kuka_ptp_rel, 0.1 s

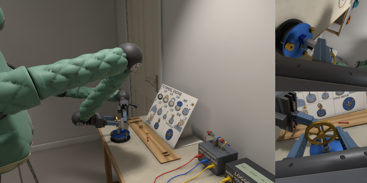R joints 102 -10 -131 119 -150 106 146, 606 176 119, 96 -5 -27, -5 -100 -1, 71. L joints 51 56 -64 104 129 -67 10, 671 182 108, -28 -84 -46, -15 -44 89, 0. Torso joints 689. Base. Camera 278 -965 615, 37 89 -26, 92 -40 -5

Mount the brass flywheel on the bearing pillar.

R: PTP_REL {A1 0.01, A2 0.11, A3 -0.08, A4 -0.18, A5 -0.12, A6 -0.25, A7 -0.10}
R: GRIP(61.2)
